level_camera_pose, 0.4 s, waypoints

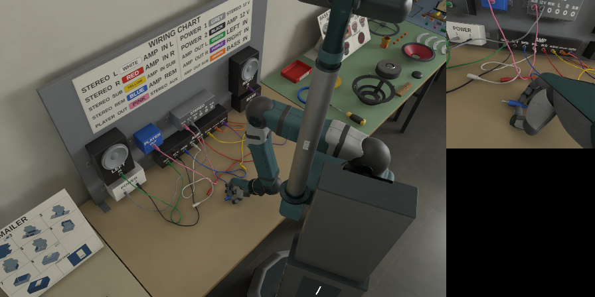R 18 1329 837, -49 84 -24, -44 0 90, 3, tips 17 31 106, 19 55 108, 6 43 69. Base. Camera 1326, 0 77 64, 100 0 0
R504832459451584476456500590003t500500500i500500500m500500500 B500500500

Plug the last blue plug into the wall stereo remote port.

R505832459451584476456500590000t501504499i501495498m500500497
